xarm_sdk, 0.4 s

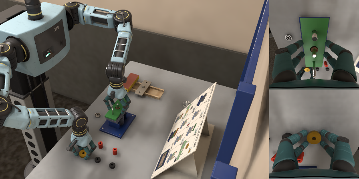R 402 -242 15, 0 0 -100, -100 0 0, 33, tips 18 -25 131, 19 24 131, -19 25 131, -19 -25 131. L 452 -3 112, 0 0 -100, 100 -1 0, 53, tips 19 35 131, 19 -35 131, -19 -35 131, -19 35 131. Base. Camera 942 -877 1035, -32 71 -63, 90 43 1
right.set_servo_cartesian([402.3, -242.3, 14.8, -179.8, 0.0, -90.2])
right.set_gripper_position(250)
right.move_thumb(18.5, -24.9, 130.9)
right.move_index(18.6, 24.1, 130.9)
right.move_middle(-18.6, 25.0, 131.0)
right.move_ring(-18.6, -24.8, 131.1)
left.set_servo_cartesian([451.6, -2.6, 111.8, 179.9, -0.1, 89.7])
left.set_gripper_position(405)
left.move_thumb(18.6, 34.9, 131.1)
left.move_index(18.6, -34.5, 131.1)
left.move_middle(-18.6, -34.6, 131.1)
left.move_ring(-18.6, 34.8, 131.0)
base.move(0.0, 0.0, 0.0)

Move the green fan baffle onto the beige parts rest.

right.set_servo_cartesian([403.0, -239.7, 47.0, -179.8, -0.1, -90.2])
right.set_gripper_position(238)
right.move_thumb(18.6, -23.9, 130.9)
right.move_index(18.6, 24.2, 131.0)
right.move_middle(-18.6, 24.8, 130.9)
right.move_ring(-18.6, -24.3, 131.2)
left.set_servo_cartesian([451.6, -3.3, 162.7, 179.8, 0.0, 89.7])
left.set_gripper_position(290)
left.move_thumb(18.6, 23.3, 128.9)
left.move_index(18.6, -14.8, 127.1)
left.move_middle(-18.6, -15.3, 127.1)
left.move_ring(-18.6, 14.2, 127.0)
base.move(0.0, -0.1, 0.0)
